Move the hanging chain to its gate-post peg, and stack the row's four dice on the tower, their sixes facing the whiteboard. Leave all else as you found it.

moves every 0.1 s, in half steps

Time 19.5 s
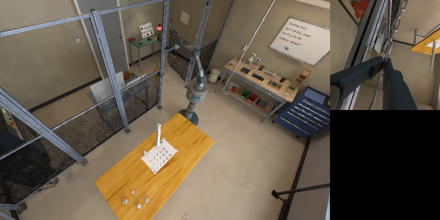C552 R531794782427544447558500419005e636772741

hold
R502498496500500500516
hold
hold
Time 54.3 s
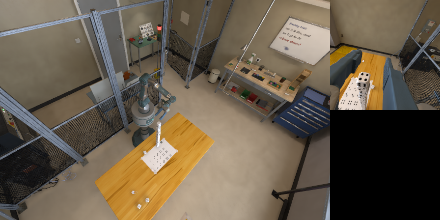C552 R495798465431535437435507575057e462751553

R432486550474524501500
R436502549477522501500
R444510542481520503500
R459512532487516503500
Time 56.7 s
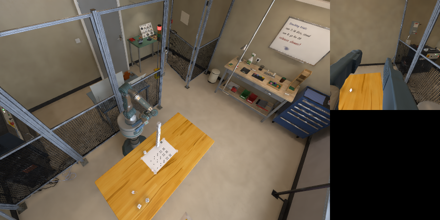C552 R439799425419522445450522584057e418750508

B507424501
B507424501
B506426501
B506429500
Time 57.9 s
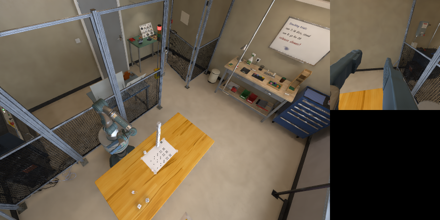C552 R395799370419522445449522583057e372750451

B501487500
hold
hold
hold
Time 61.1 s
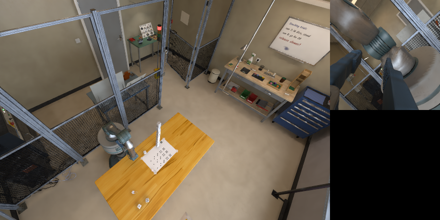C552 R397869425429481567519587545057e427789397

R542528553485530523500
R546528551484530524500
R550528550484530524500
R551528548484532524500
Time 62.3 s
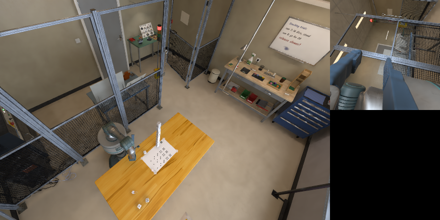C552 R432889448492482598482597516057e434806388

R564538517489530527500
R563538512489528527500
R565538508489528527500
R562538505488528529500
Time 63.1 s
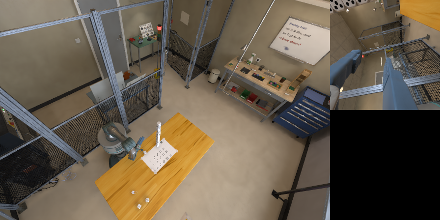C552 R457905450531499595452586517057e437812388

R552544490491528529500
R549544487491528529500
R545544485491528529500
R542544485491528529500
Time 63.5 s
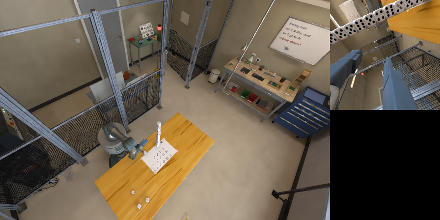C552 R468915447549514586437574524057e439813389

R538546483492528531500
R536546480493528529500
R529546478493528529500
R525544476493528529500
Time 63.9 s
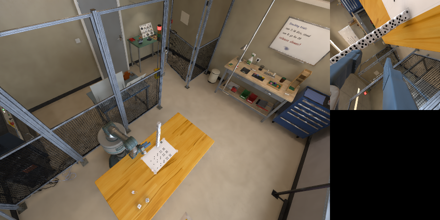C552 R476925443560529574428561535057e441813391

R520544478492528531500
R517544477492528531500
R512542477495528531500
R506542476495528531500
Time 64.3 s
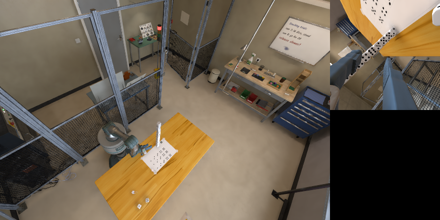C552 R479935438566544561425546547057e443812394

R502540477495526531500
R498540479495526531500
R492538478495528531500
R488536479495528531500
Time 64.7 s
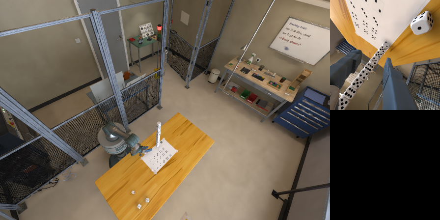C552 R479943434565560547427531561057e444811397

R482532481495526531500
R477530483495526531500
R470528483495526531500
R467526486494526534500
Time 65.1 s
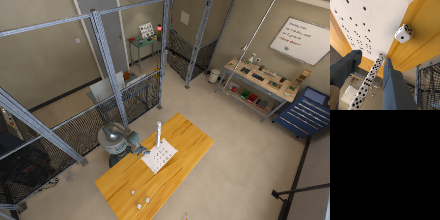C552 R474950430557575534434518573057e446808402

R463524487494526534500
R458522491496526532500
R451518495495526531500
R449512496495526531500
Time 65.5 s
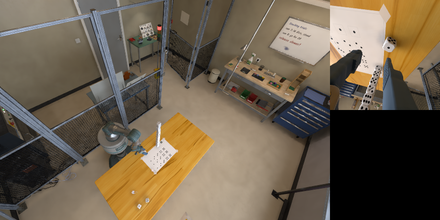C552 R466955428544587522446507584057e448805407

R449508499496524529500
R456506501496520527500
R466504500497514518500
R477502501498508513500
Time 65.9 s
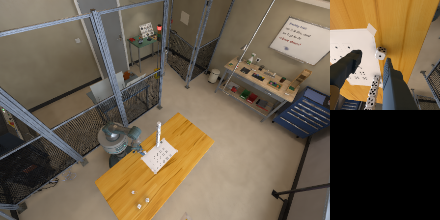C552 R458956428533593515457500590057e448802413

R487500500
hold
hold
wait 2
R500504503
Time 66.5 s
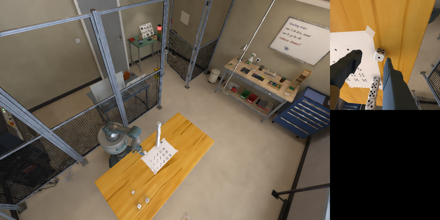C552 R458956428531594515457500590057e449802413

R502514506
R508528509
R513540510499502498500
R516548513
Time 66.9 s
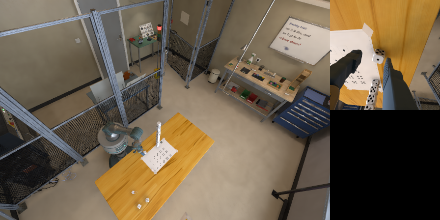C552 R460963430531594514458500591057e452808415

R516548513
R516544510
R512538505
R508530504
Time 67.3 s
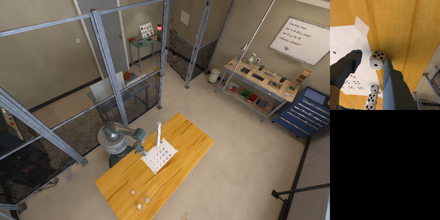C552 R464972432531594514458500591057e458818417

R505524503
R504516502
R503510500
hold
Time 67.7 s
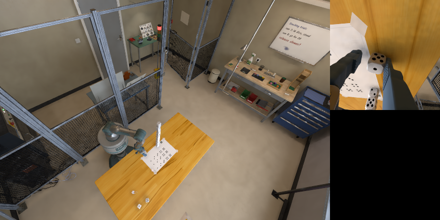C552 R465976432531594514458500591057e460822417

hold
hold
R497498500500500500476
hold
hold
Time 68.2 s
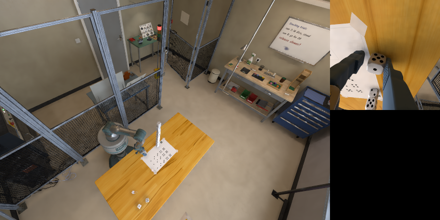C552 R465976432531594514458500591040e460822417

hold
hold
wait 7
R497490500
R497478500
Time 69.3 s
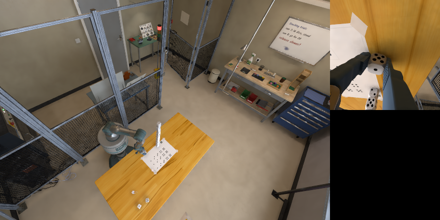C552 R465975432531594514458500591037e459822417

R496460498
R496440498
R496420495
R498406494499496498500
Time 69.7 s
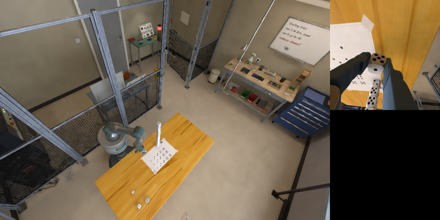C552 R465962431531594514458501591037e455810418

R502402490495488494500
R511406485494480490500
R519414479491474487500
R526420475489472483500
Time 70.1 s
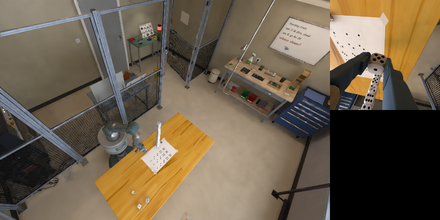C552 R467944428536592514445509583037e444792419

R529422475486470480500
R533422474485470479500
R535424473482470479500
R535424473482470479500
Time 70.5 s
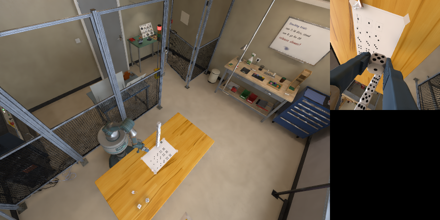C552 R475929423547588512432527568037e433780420

R533424474482472479500
R533422474481472477500
R535422476481472477500
R536422477481474477500
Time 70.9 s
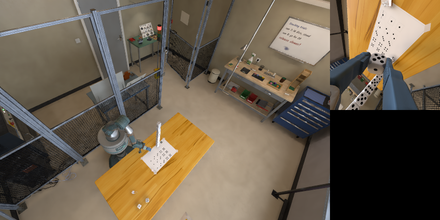C552 R482913418557581511425546548037e422771422

R536422477479474478500
R536420477478474477500
R534418479478474477500
R531418481478476477500
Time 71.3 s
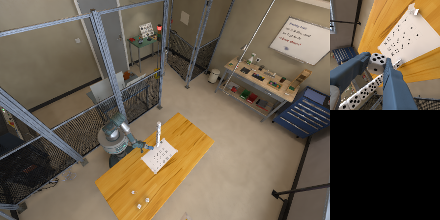C552 R489897413567573510427563526037e413764425

R531418484478476477500
R532418486478476477500
R531416487476476478500
R529416488476476478500
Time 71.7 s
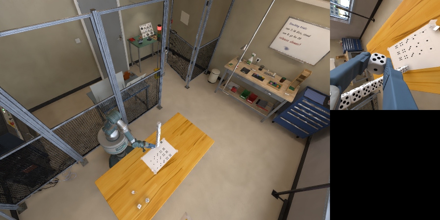C552 R496880410576564511435576502037e404760429

R528414492476476478500
R526416494476476478500
R523416496475478477500
R523416499475478477500
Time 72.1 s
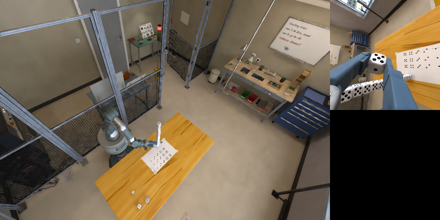C552 R501864409583554514449584479037e397756432

R523414502475476479500
R521416503475476479500
R518416506475476479500
R515418508475476479500
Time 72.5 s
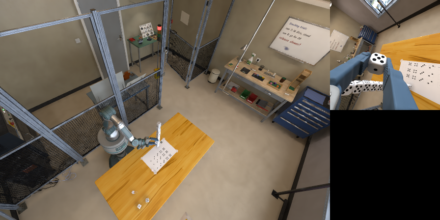C552 R506847410587545519467583456037e391754435

R513420512475476479500
R513422515475476479500
R511424519473478481500
R510424521473476481500
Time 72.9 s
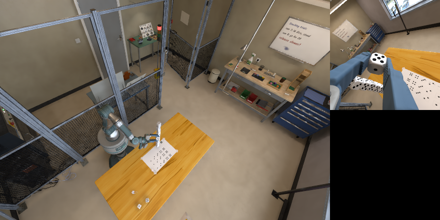C552 R508832413589538526486576437037e386753438

R508426525473476481500
R506430526474476482500
R505432530474476482500
R504434533474474482500
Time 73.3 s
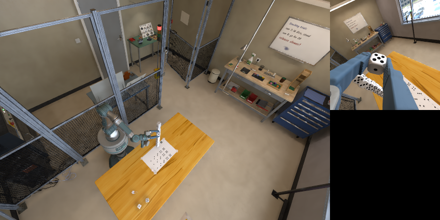C552 R510818419588532535507563423037e383752441

R504438536474474482500
R504442536474474482500
R501446538473474484500
R501450541473474484500
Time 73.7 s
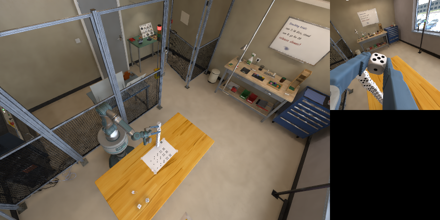C552 R511807426584530545528546416037e381752442

R500454547474474485500
R502460548476472484500
R501464551476472484500
R501470554476472484500
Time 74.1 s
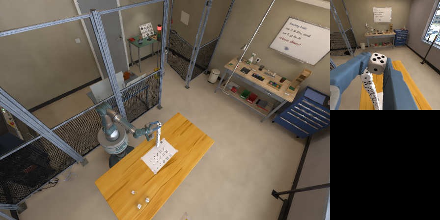C552 R512800436578530555549526417037e381752443

R501474557476472487500
R501478560476472487500
R501490557478472487500
R501500554481476487500
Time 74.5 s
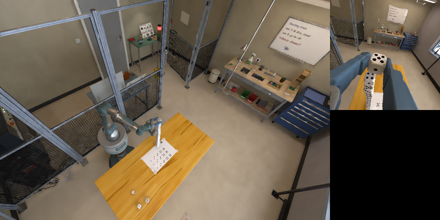C552 R512797447571533563564509423037e383752443

R501508541487480490500
R499514530490486495500
R496516514495494497500
R497514505499498498500
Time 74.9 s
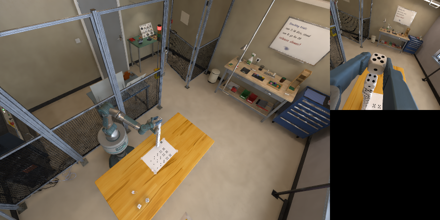C552 R513800453566534567571500430037e386752443

hold
hold
hold
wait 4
R496504501
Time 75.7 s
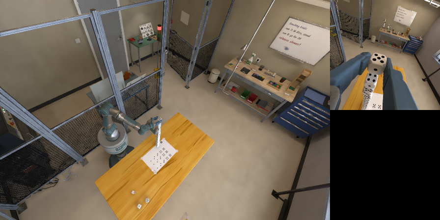C552 R513801453566534567572500430037e386752443

R494512502
R493524504499500498500
R493532504
R493536504
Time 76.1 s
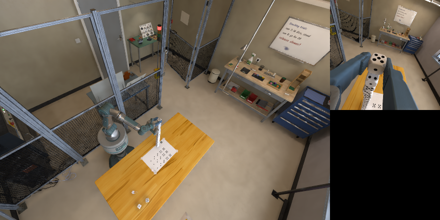C552 R513806454566534567571500430037e387752443

R493536504
R494530502
R494522500
R494512500
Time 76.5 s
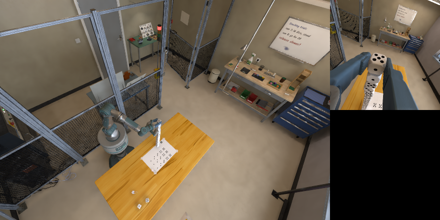C552 R512813454566534567572500430037e389753442

R494506500
R496502501
hold
R497498500
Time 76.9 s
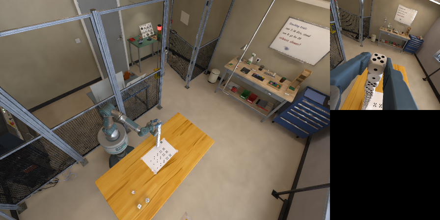C552 R512814454566534567572500430037e389753442

hold
hold
R496498501500500497512
hold
hold
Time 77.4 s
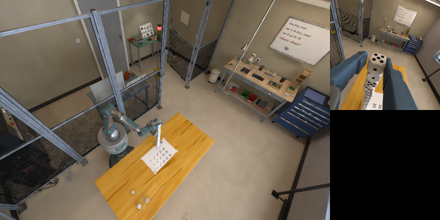C552 R512814454566533567572499430049e389753442

hold
R497496500
R497494497
R499482496
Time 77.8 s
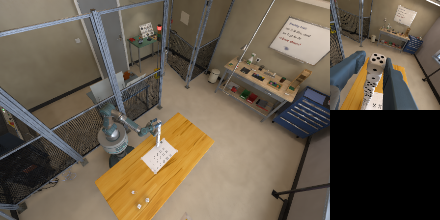C552 R512814454566533567572499430049e389753442

R498466494
R496442493500500500506
R492422488499500498500
R485412476496498495507
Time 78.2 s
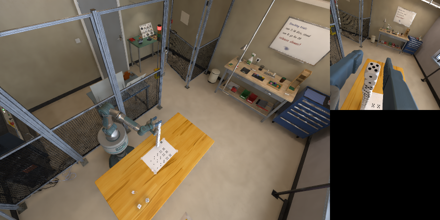C552 R512802452566533567572498430057e386752443

R475416458492496494500
R465438438487492490500
R463470419481490487500
R465504406476488487500
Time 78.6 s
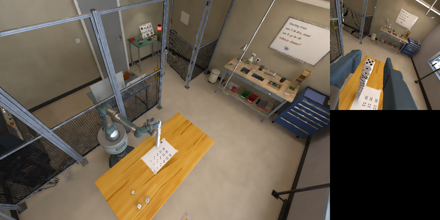C552 R506792438565536567575486435057e383752442

R468532401470490489500
R473554403468490490500
R476566407468492493500
R480576412468492493500
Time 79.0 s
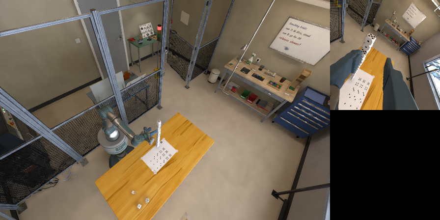C552 R501803418564546562577468445057e387753436

R483580415468492496500
R481584416469492497500
R483586418469492497500
R481588419470492499500
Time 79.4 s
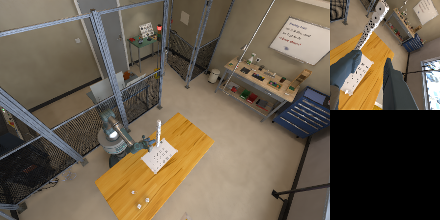C552 R498820401562557555579455458058e392756428

R479588423470490499500
R478588424470490499500
R478588427470488499500
R478588427470488499500
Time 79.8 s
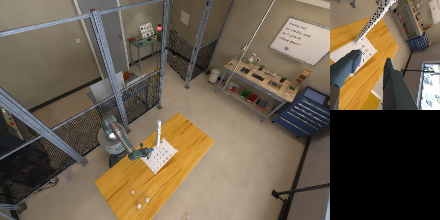C552 R495838385558566547581447475058e396759420

R478590427473488499500
R476590429473486499500
R473590428472486500500
R473590431470484499500
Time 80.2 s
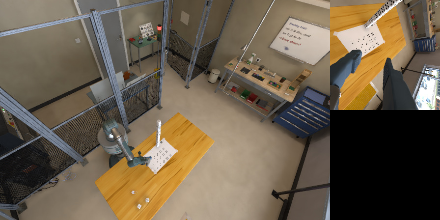C552 R490857370555574540582443494058e401765410

R472590432472484500500
R473590431472482500500
R473590431472482500500
R472592432472482500500
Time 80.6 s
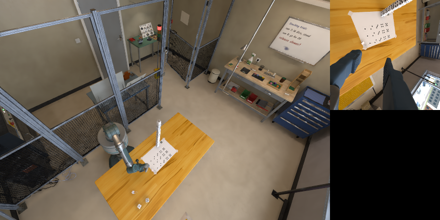C552 R485876355550580532581443515057e405772400

R472590432472482500500
R472590432473482499500
R472590432473480499500
R470590431472480500500
